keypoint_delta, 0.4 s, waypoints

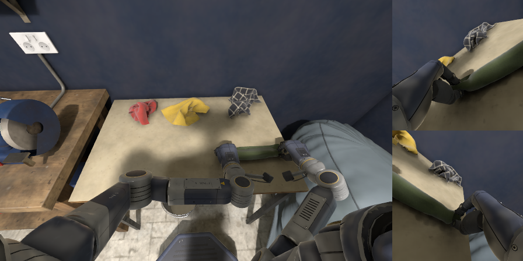R 362 578 364, -3 89 46, -6 -46 88, 1, tips 14 35 125, 22 50 126, 8 52 127, -12 47 122, -28 49 109. L 130 579 350, -2 88 47, 5 47 -88, 2, tips 13 -36 125, 21 -52 126, 5 -53 127, -13 -47 122, -28 -49 109. Base. Head -3 50. Camera 1402, 0 77 64, 100 0 0

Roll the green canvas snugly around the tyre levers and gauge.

R499499510503514460501501501t501488500i499520500m496518499r499526502l499524500 L500496509502515461499502503t502512500i501483500m499483499r499474502l500476500 B499500500 E497500
